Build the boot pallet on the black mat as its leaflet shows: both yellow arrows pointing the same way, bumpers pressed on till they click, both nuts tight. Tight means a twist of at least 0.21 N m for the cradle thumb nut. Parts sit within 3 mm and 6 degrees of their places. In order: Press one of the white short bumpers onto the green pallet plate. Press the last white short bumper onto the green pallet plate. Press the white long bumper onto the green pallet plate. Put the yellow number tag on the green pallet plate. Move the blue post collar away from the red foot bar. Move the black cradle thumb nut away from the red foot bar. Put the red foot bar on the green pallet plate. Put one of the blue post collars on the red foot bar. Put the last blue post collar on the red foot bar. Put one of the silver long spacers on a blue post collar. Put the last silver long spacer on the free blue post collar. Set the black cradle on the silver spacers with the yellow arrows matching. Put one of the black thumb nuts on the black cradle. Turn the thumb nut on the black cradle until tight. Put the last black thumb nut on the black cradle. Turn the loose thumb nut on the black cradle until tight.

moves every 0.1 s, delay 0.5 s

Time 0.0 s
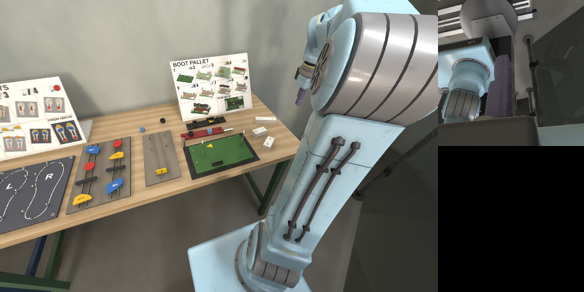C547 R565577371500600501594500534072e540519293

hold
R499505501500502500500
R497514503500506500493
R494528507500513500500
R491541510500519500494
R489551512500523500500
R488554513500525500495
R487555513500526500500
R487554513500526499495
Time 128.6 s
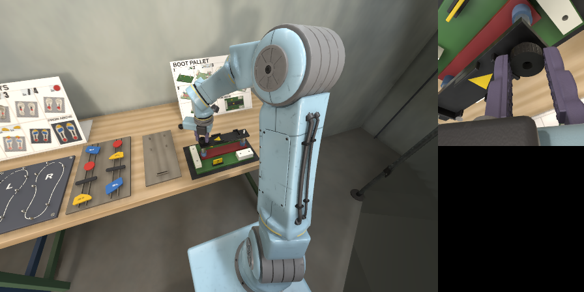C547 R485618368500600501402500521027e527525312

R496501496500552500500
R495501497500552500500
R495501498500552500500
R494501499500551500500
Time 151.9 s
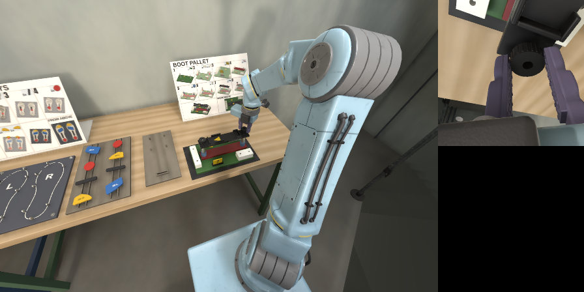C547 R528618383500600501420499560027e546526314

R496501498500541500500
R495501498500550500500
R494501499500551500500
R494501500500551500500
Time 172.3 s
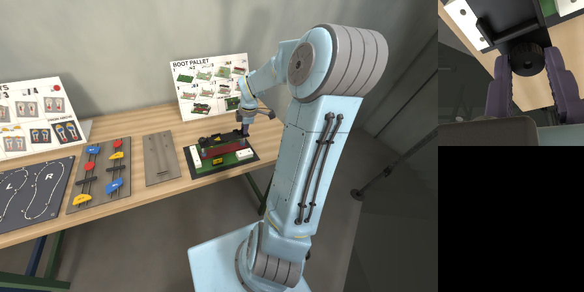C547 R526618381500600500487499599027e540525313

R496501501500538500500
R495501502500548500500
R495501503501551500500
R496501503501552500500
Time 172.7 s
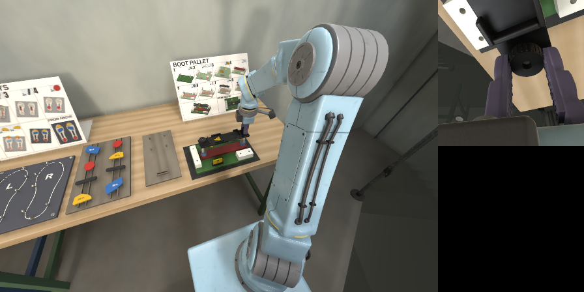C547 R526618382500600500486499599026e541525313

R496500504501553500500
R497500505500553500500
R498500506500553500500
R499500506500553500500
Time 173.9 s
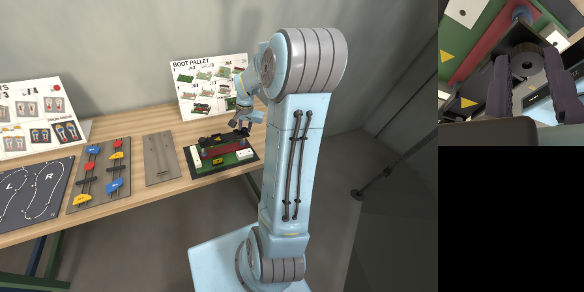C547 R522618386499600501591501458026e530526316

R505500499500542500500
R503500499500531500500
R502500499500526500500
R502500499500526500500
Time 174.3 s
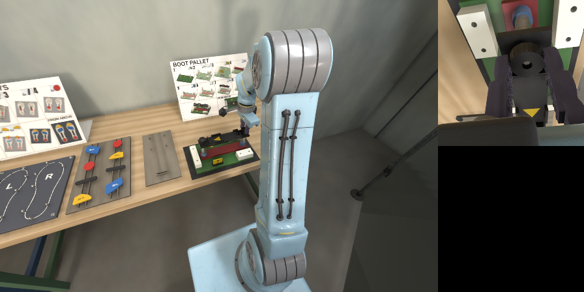C547 R524618388499600501529501404026e526527317

R502500498500526500500
R502500498500524500500
R501500499500515500500
hold
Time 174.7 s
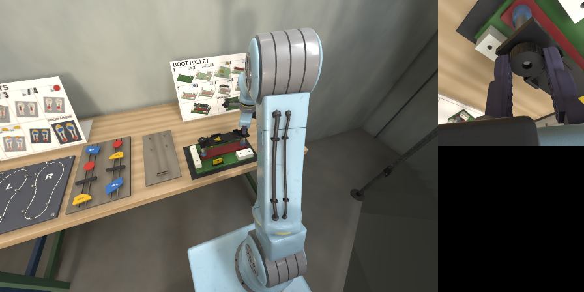C547 R526618388499600501471501404026e523527317

hold
R501500499500511500500
R502500498500520500500
R501500499500515500500
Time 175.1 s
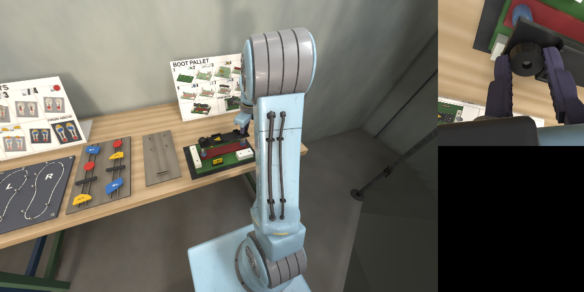C547 R527619387499600501440500420026e521527316

hold
hold
R500500500500501500514
R500500500500501500511
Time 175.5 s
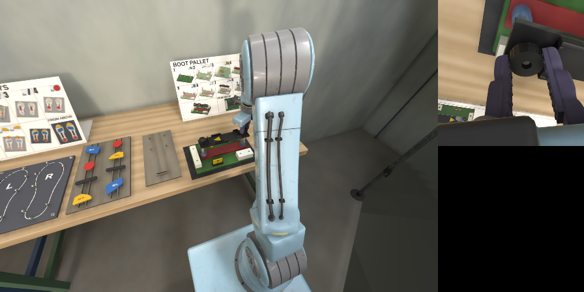C547 R528619387499600501431500428025e521527316

hold
hold
R500499500
R501498501
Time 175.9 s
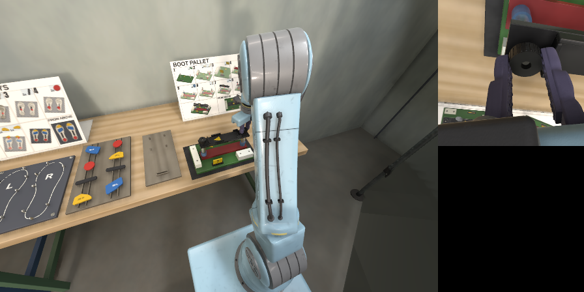C547 R528619387499600501425500433025e520527316

R500494501
R496485501503500503500
R489474501507500506504
R479463501513500511500
R470456502517500515507
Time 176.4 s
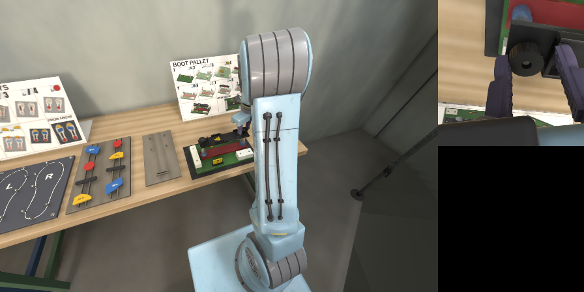C547 R528618387499600501425500434036e520527316

R466451501520500517500
R467454502520500517500
R473464501516500514500
R483476501510500509500
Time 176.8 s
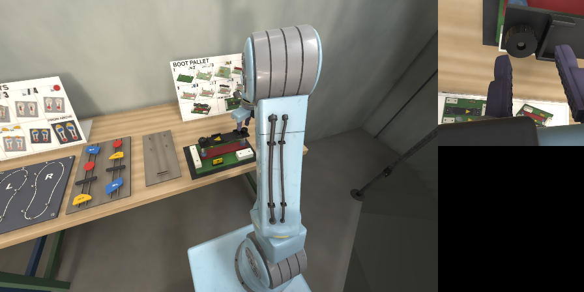C547 R526612387495600506425500434037e522525312

R491489501505500505500
R497497500
hold
hold
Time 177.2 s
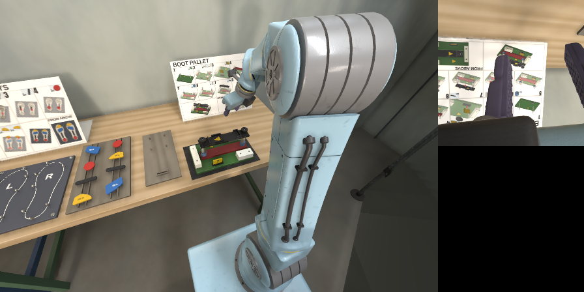C547 R512592388472591532425500434044e528519295

hold
hold
hold
hold
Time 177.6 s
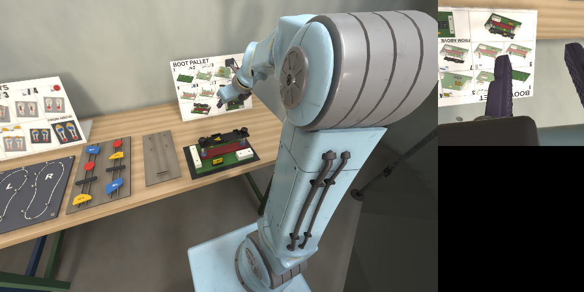C547 R507585388465584541424500435044e529518290

hold
hold
hold
hold
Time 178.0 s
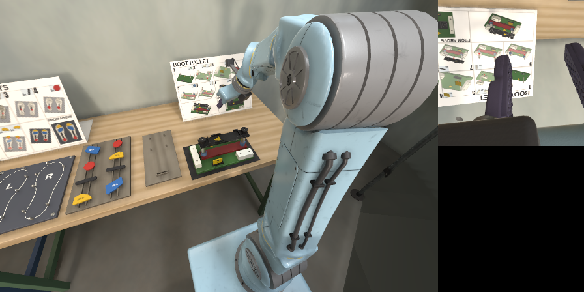C547 R507585388465584541424500434044e529518290

hold
hold
hold
hold
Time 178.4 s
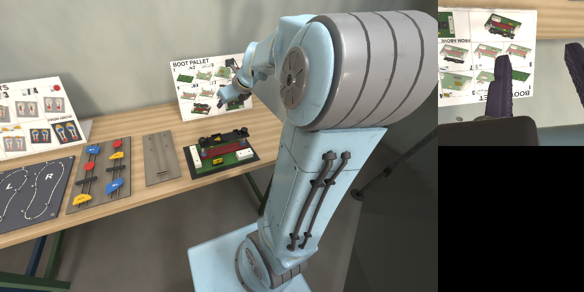C547 R507585388465584541424500434044e529518290

done
